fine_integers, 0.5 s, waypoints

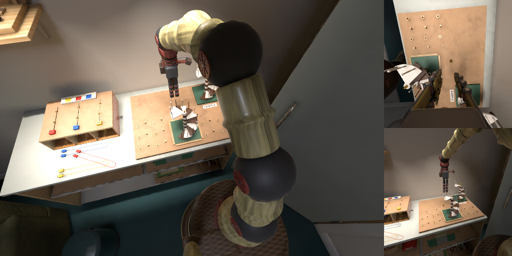R 650 159 226, -1 0 -100, 100 3 -1, 34. Camera 46 181 876, 49 -10 -87, -19 -98 0
65008,15919,22555,-21882,-22477,74,3432

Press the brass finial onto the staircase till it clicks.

66037,17184,11890,-21909,-22515,-94,3432
